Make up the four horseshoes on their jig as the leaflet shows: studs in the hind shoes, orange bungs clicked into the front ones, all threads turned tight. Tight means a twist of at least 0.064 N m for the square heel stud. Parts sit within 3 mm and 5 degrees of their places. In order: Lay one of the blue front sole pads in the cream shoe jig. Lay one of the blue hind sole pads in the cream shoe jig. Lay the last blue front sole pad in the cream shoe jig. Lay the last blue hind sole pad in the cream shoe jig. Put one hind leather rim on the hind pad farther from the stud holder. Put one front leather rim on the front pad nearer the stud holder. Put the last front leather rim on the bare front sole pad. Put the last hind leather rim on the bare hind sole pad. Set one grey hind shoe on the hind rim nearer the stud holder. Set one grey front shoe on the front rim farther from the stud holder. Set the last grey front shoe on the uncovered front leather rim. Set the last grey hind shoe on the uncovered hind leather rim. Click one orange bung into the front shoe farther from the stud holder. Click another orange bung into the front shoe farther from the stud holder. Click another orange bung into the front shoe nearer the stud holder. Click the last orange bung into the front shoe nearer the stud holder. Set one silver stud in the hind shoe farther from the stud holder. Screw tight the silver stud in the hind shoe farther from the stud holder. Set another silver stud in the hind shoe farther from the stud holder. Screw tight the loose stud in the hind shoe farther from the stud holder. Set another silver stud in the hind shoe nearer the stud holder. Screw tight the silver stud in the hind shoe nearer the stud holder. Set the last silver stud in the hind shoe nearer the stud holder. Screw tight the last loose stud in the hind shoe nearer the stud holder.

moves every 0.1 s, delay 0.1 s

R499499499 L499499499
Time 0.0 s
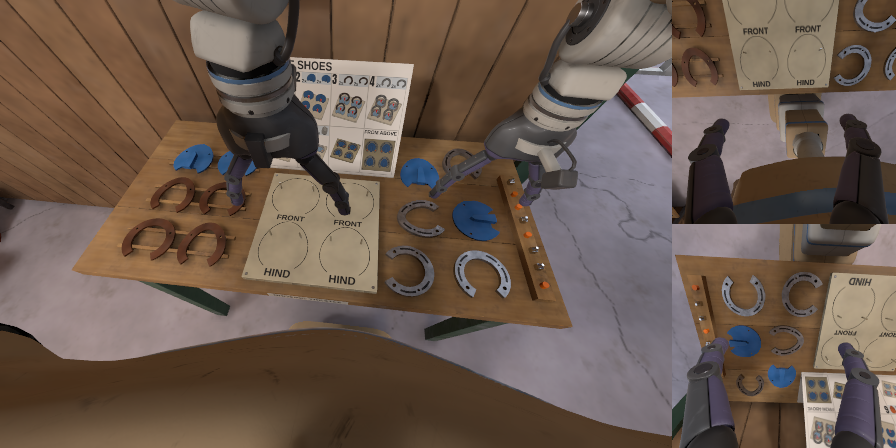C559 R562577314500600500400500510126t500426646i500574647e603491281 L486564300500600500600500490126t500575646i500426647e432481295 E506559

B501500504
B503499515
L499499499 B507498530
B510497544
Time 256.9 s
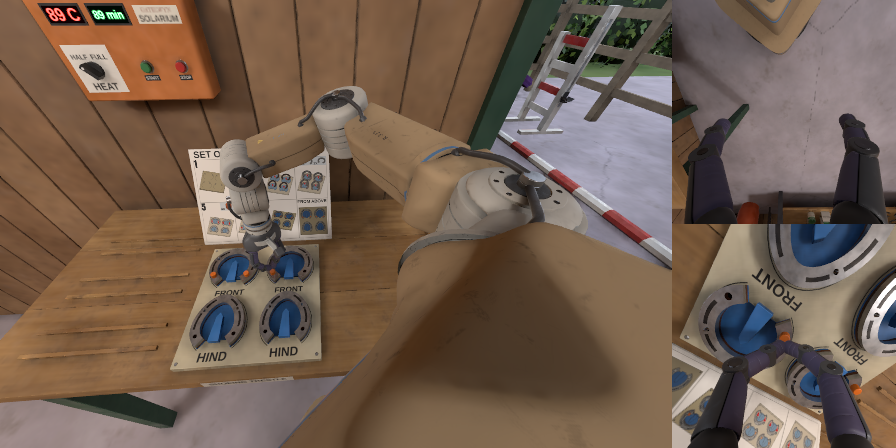C544 R458629348499600501424500435000t500495646i500505646e507537355 L399625205500600500510500401126t500574647i500427647e392531159 E444544

Rt500519489i500473484
R501498500t500520489i500472483
Rt500521488i500471482
Rt500517490i500476486
Rt500510495i500486493
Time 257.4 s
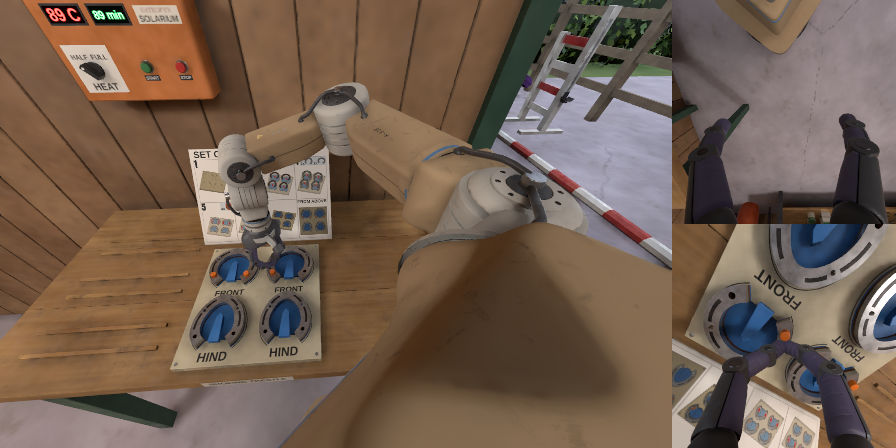C544 R458628349499600500424500435000t500493646i500507646e507537355 L400626205500600500510500401126t500574647i500427647e392531159 E444544

Rt500503498i500496498
Rt500501499i500498499
Ri500498499
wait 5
R511499502500501500500t500501499i500498499
R524499506500503500500t500496499i500503500
R539499510500506500500t500489500i500511501
R551499513500507500500t500486500i500515501
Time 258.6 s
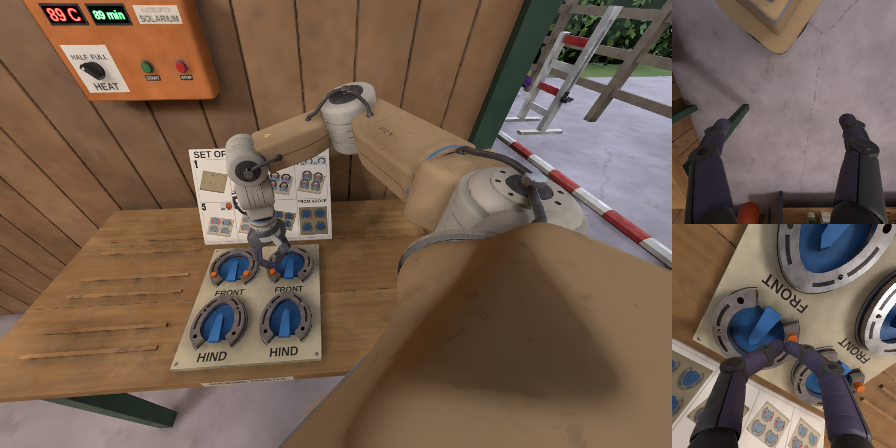C544 R465628351499600501422500438000t500491645i500508646e516537359 L400626205500600500510500401126t500574647i500427647e392531159 E444544

R555500514500507500500i500512501
R556500515500508500500t500495500i500506500
R557499515499508499500
R556499514499508499500
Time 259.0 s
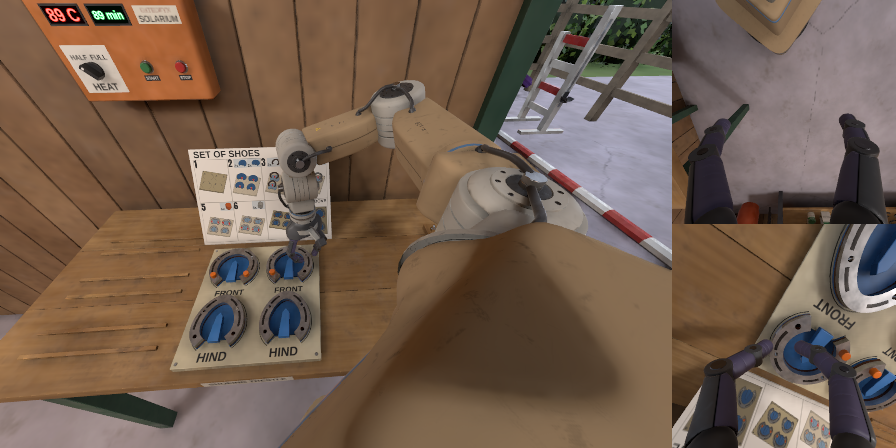C544 R489629357499600501415500448026t500479646i500521647e541537363 L399625205500600500510500401126t500574647i500427647e392531159 E444544

R555499514500508500500t500501500i500499500
R557499514500508500500
R555499514500508499500
R556499515500508499500t500501501i500499500
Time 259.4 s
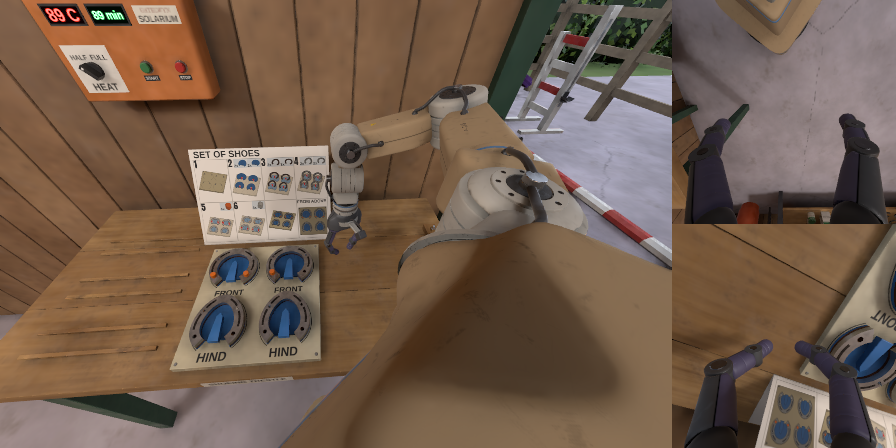C544 R510629363499600500410499457025t500479646i500520647e559538361 L399625205500600500510500401126t500574647i500427647e391531159 E444544

R556499515500508499500
R557500514500508499500t500501500
R556500514500508500500e536504475
R556499514500508500500e532501476
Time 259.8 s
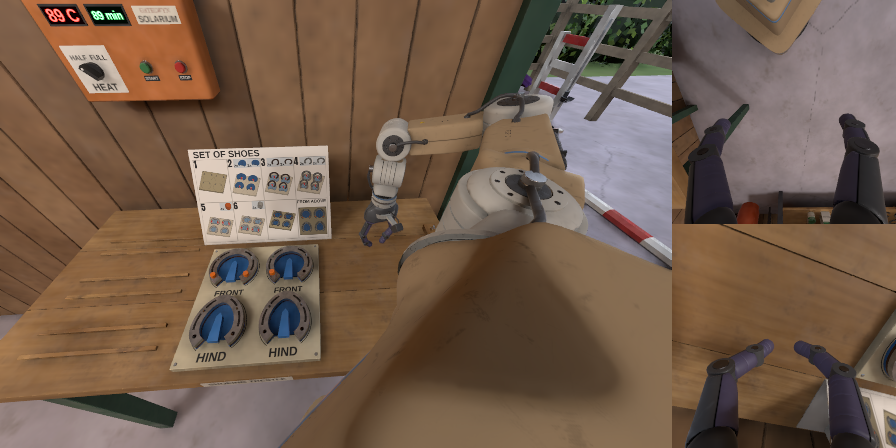C544 R537629371500600500405499470023t500480646i500519647e584539349 L399625205500600500510500401126t500574647i500427647e391531159 E444544

R556499513501508499500e525495479 Le500499501
R556499514501507499500e520492482
R553499514501507499500
R551499513500507499500e511492490
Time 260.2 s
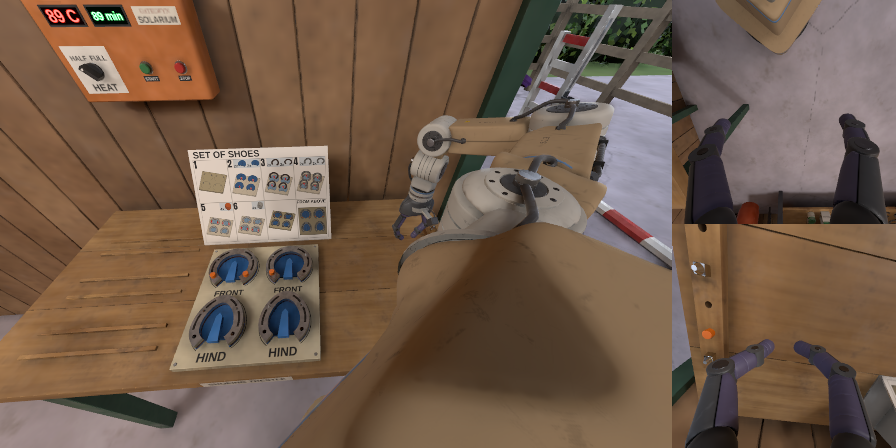C544 R559630377499600500402499479022t500481646i500519647e592538341 L399626205500600500510500401126t500574647i500427647e391531159 E444544

R541499510500506500500e504492495
R533499508501505500500
R527502506501504499500
R523506505501503499500
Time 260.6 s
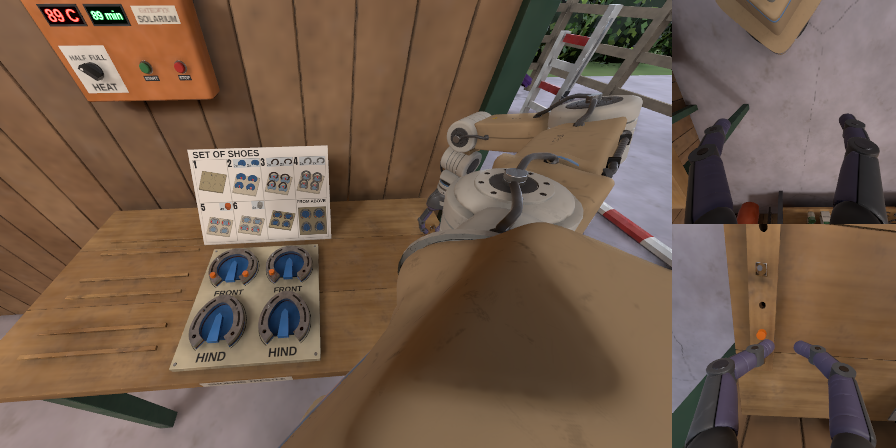C544 R578630382499600500401499489022t500481646i500519647e595535338 L399625205500600500510500401126t500574647i500427647e391530159 E444544

R515508504501502500500
R509510501
R504506499500501499500
hold
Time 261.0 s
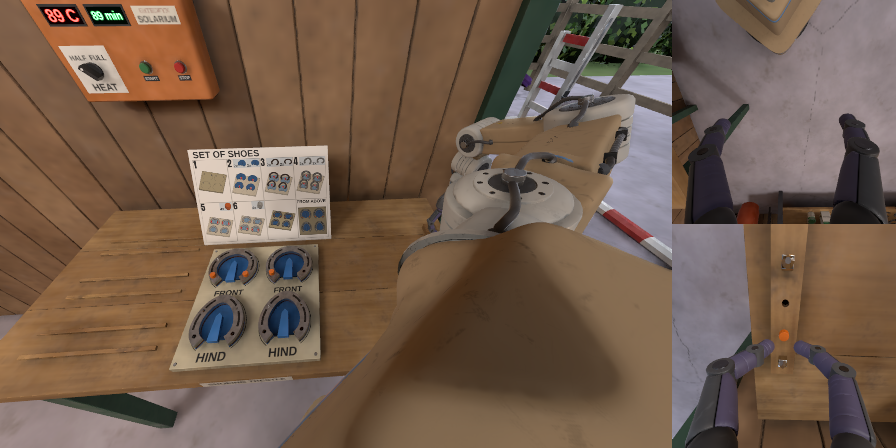C544 R585634384500600500400500492022t500481646i500519647e594535339 L399625205500600500510500401126t500574647i500427647e391530159 E444544

hold
hold
hold
R499498498
R498498498
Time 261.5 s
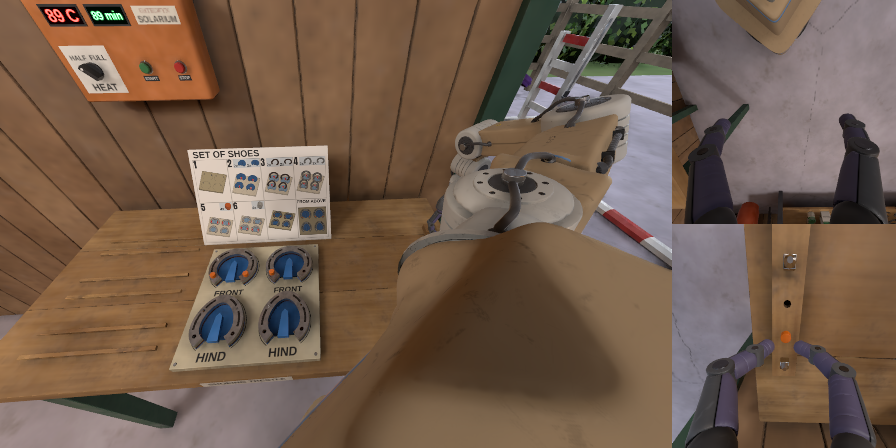C544 R585634384500600500400500493022t500481646i500519647e594536339 L399625205500600500510500401126t500574647i500427647e391531159 E444544

hold
hold
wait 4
R500504499
R500509499500500501500
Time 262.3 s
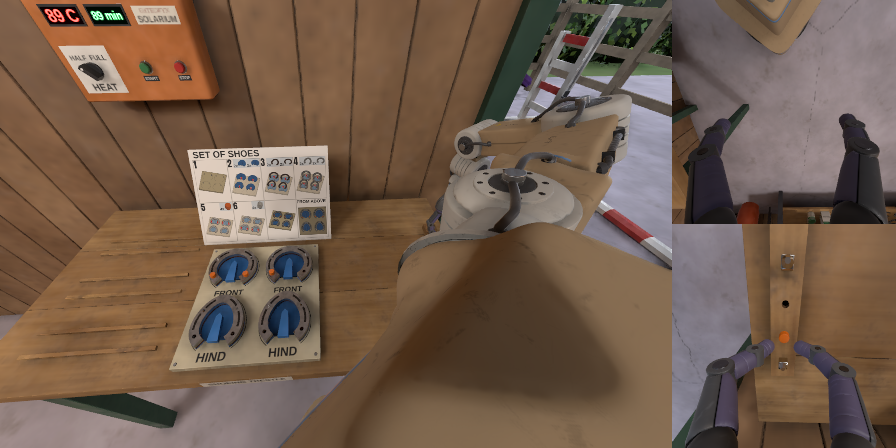C544 R585635384500600500400500493022t500481646i500519647e594536339 L399625205500600500510500401126t500574647i500427647e391530159 E444544

R500511499
R501510499
R501507499
R500504499
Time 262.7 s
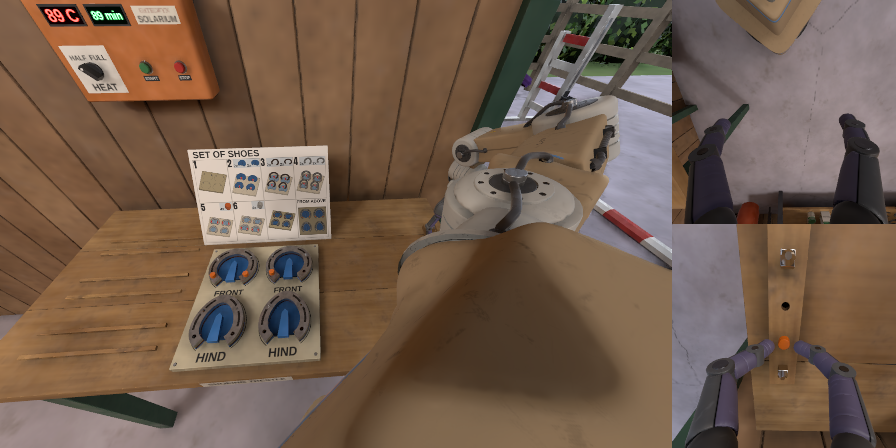C544 R585640384500600500400499493022t500481646i500519647e592537341 L399625205500600500510500401126t500574647i500427647e391530159 E444544

R500502499
hold
hold
hold
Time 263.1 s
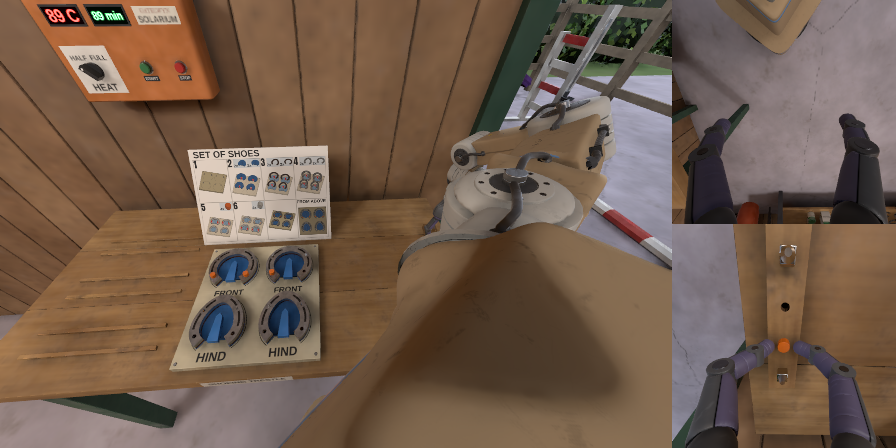C544 R585641385499600500400499493022t500481646i500519646e592537341 L399625205500600500510500401126t500574647i500427647e391531159 E444544

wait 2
Rt500504500i500496500
hold
Rt500501500i500499500
Rt500503498i500496498
Rt500503498i500495498
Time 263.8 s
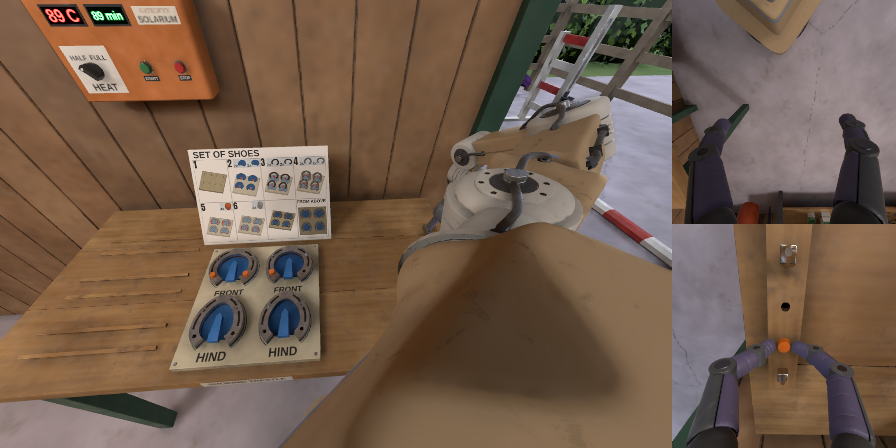C544 R585641385499600500400499493018t500482646i500517646e592537341 L399625205500600500510500401126t500574647i500427647e391530159 E444544

hold
hold
Ri500499500
Ri500499500
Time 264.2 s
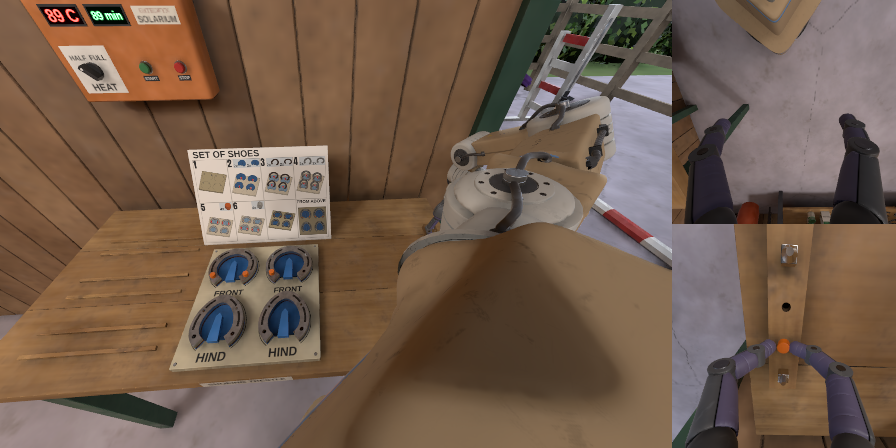C544 R585641384500600500400500493015t500482645i500513645e592537341 L399625205500600500510500401126t500574647i500427647e391530159 E444544

hold
hold
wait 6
R500497498
hold
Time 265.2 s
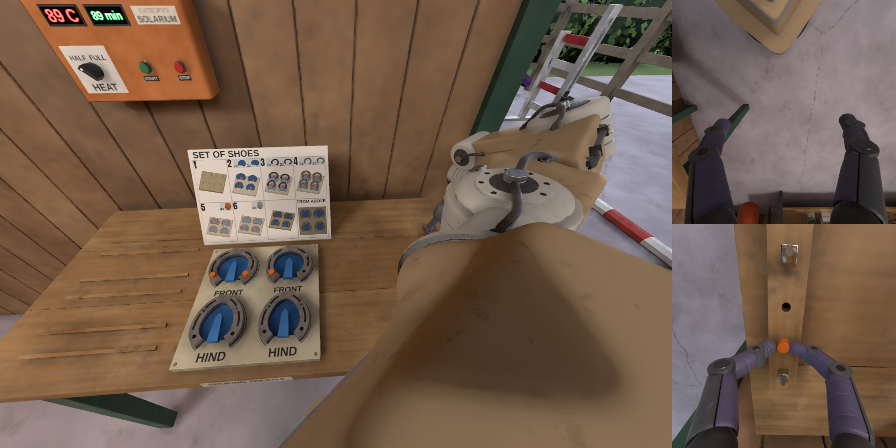C544 R585641384499600500400499493015t500482645i500514645e592537341 L399625205500600500510500401126t500574647i500427647e391531159 E444544

hold
R500498499t500503500i500498500
Ri500497499
hold
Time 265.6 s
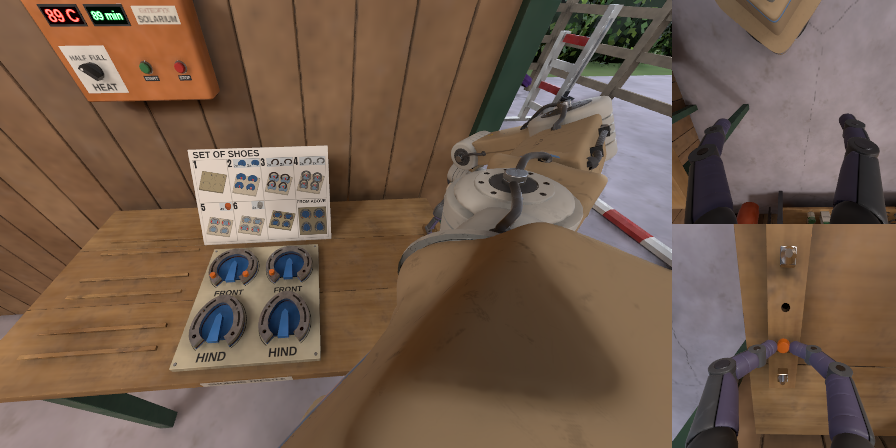C544 R585641384499600500400499493013t500484645i500514645e592537341 L399625205500600500510500401126t500574647i500427647e391531159 E444544

Ri500496499
R500497499t500503499
R500488499i500496499
R499477498501498500500
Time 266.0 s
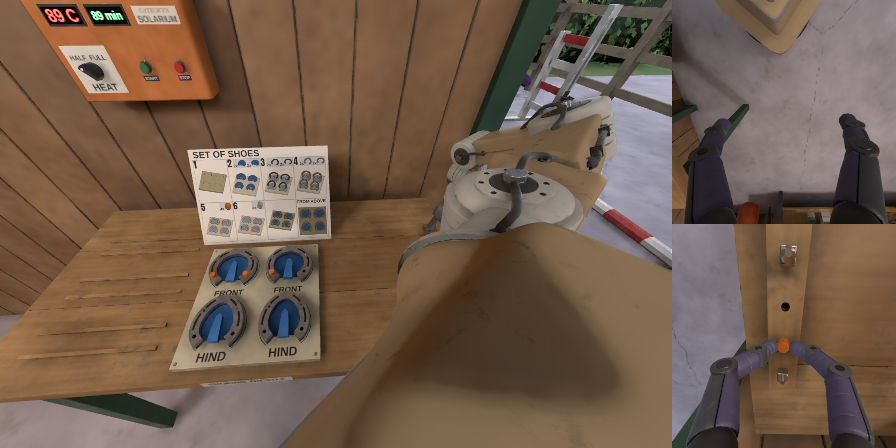C544 R585640384499600500400499493012t500485645i500513645e592537341 L399625205500600500510500401126t500574647i500427647e391530159 E444544

R489473494500492500500
R476475490500484500500e505496494
R460484486500473500500
R449494483500464500500
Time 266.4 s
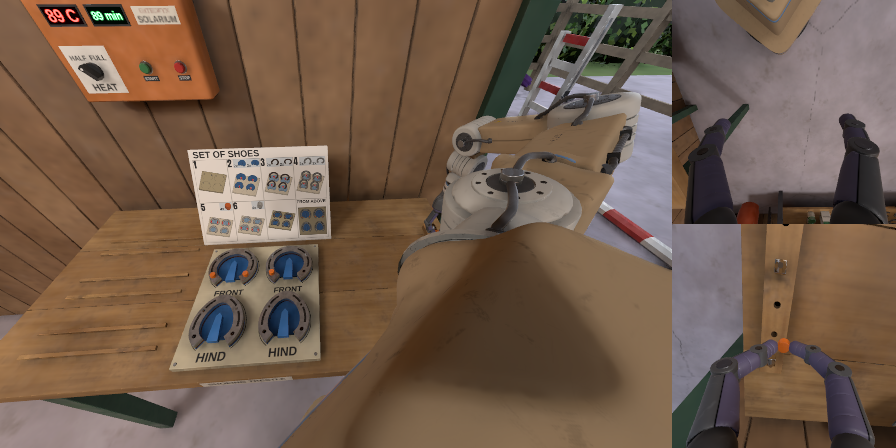C544 R577630382499600501403500475011t500485645i500513645e595534338 L399625205500600500510500401126t500574647i500427647e391530159 E444544

R443498481500460500500
R443499481500461500500
R442499480500461500500
R444498480500462500500
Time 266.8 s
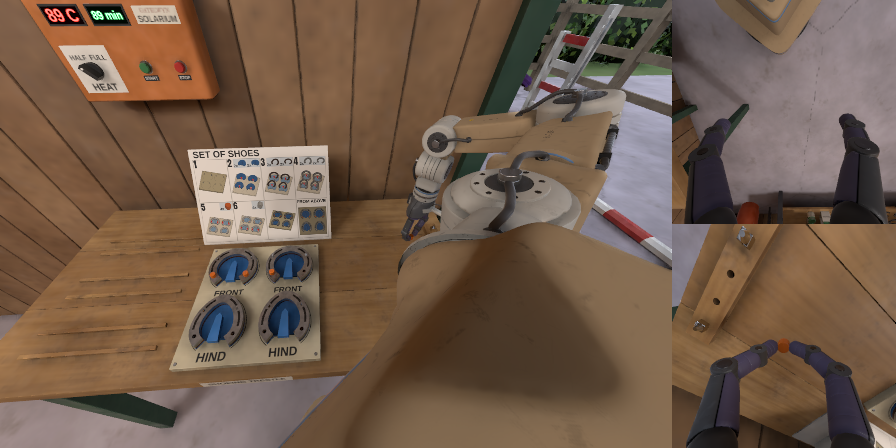C544 R552629374500600501434501425011t500485645i500513645e588535345 L399625205500600500510500401126t500574647i500427647e391530159 E444544

R444498480499461500500
R444498480499461501500
R444498481500462501500
R443498480500461500500
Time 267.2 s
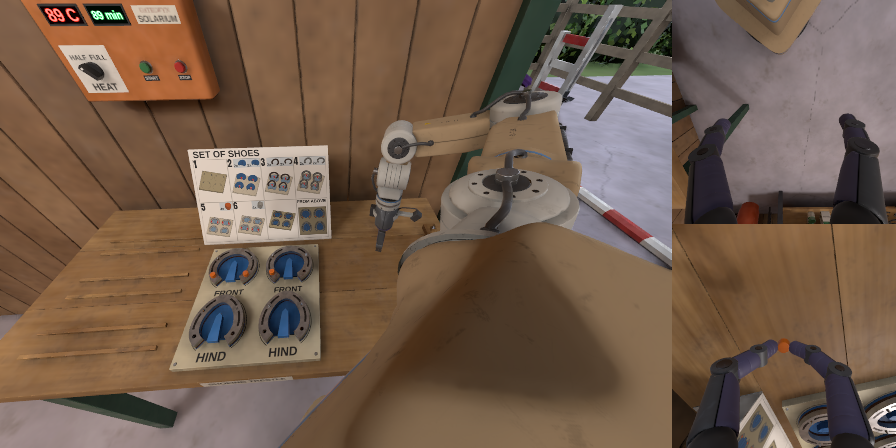C544 R528629366500600500487500401011t500485645i500513645e573539355 L399625205500600500510500401126t500574647i500427647e391530159 E444544

R443498480500461500500e446507521
R443499480500461501500e442501517
R446498482500463501500e442496512
R452498483500467500500e446494506
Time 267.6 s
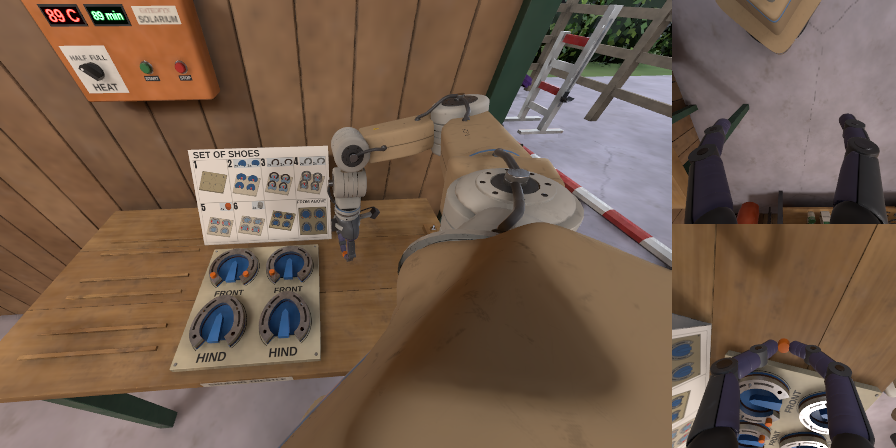C544 R505629358500600500539500408011t500485645i500513645e554541362 L399625205500600500510500401126t500574647i500427647e391530159 E444544

R462498486500473500500e455491503
R474499490500481501500e469493500
R482498493500487501500
R485499494500490501500
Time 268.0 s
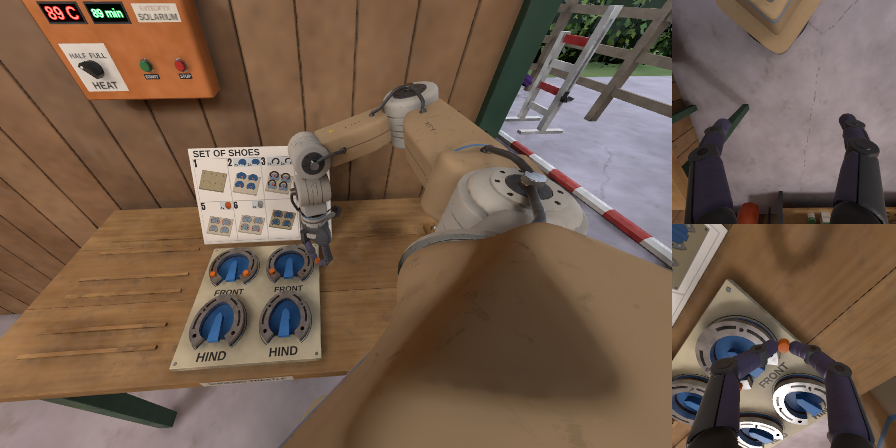C544 R487629352500600500575500434011t500485645i500513645e534538363 L399625205500600500510500401126t500574647i500427647e392530159 E444544

R487502495500491500500
R488502495500491500500
R490505496501493500500
R494507497501495501500
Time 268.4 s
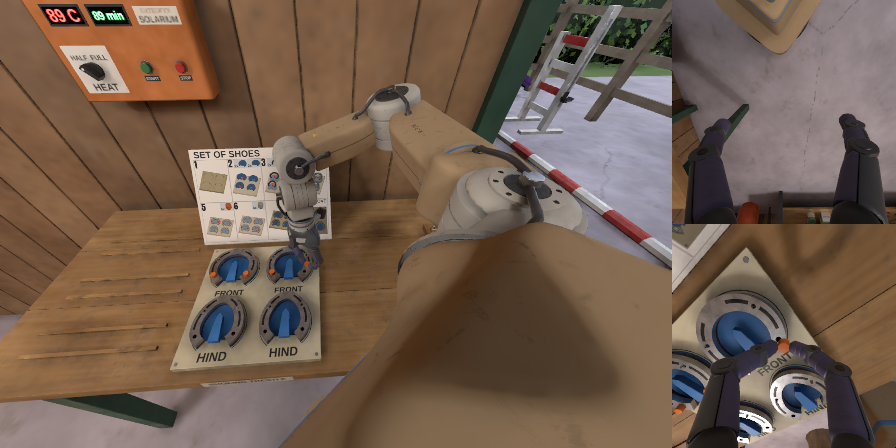C544 R481631350500600500583500445011t500485645i500513645e527539362 L399626205500600500510500401126t500574647i500427647e392531159 E444544

R497504498
hold
R501499499500500500500
hold
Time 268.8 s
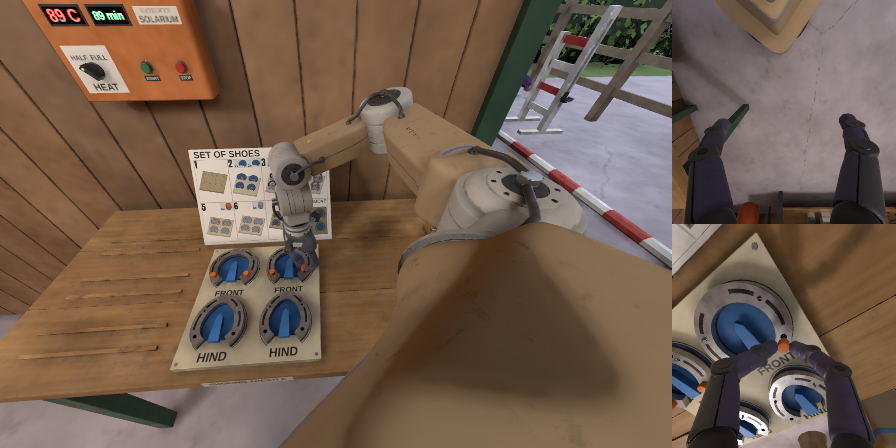C544 R480633350499600500585501448011t500485645i500513645e527540362 L399626205500600500510500401126t500574647i500427647e392531159 E444544

hold
R501498500
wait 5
R502499499
hold
hold
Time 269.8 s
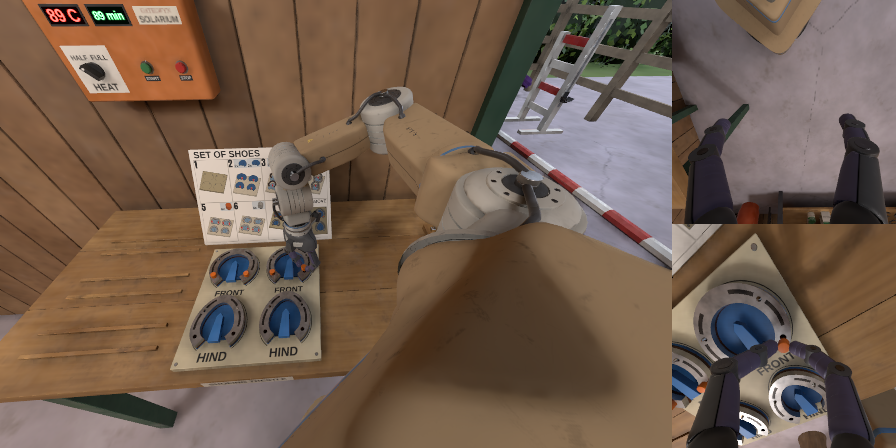C544 R480633350499600500585501448011t500485645i500513645e527540362 L399626205500600500510500401126t500574647i500427647e392531159 E444544

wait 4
R501501501
R500503502500500499500
R500503501
hold
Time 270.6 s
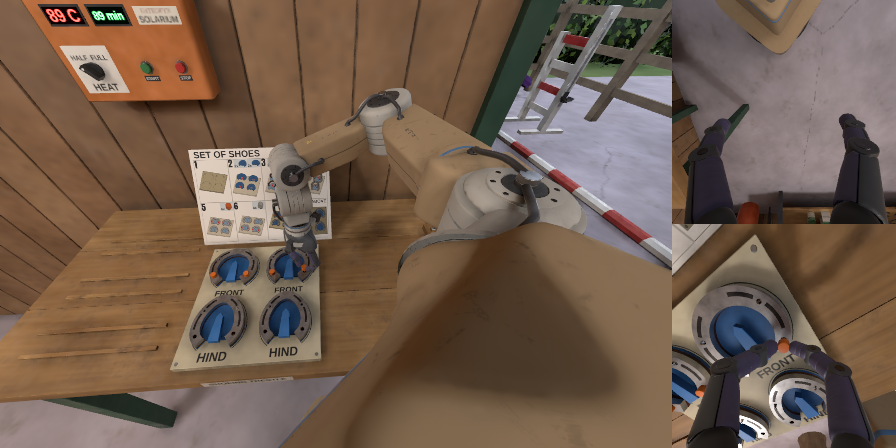C544 R480634350500600500585500448011t500485645i500513645e526540362 L399626205500600500510500401126t500574647i500427647e392531159 E444544

R501500499
R501500499
R500500499
R500500499
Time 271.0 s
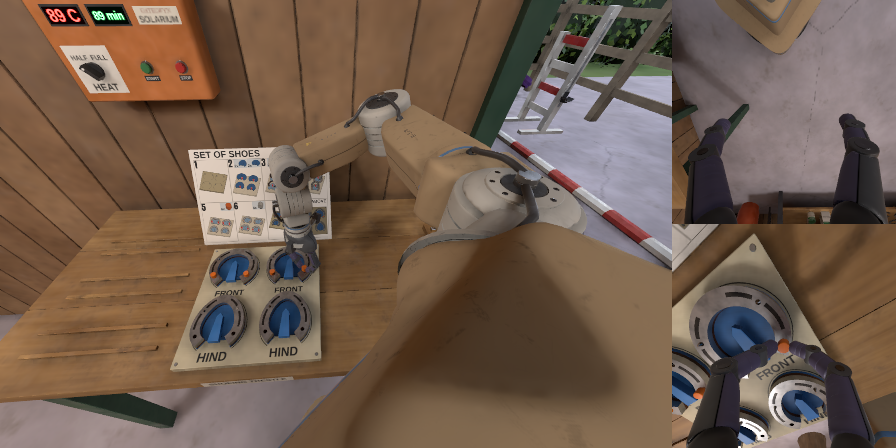C544 R480635350500600500585500448011t500485645i500513645e526541362 L399626205500600500510500401126t500574647i500427647e392531159 E444544

hold
hold
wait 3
Rt500507498i500489496
Rt500513495i500480491
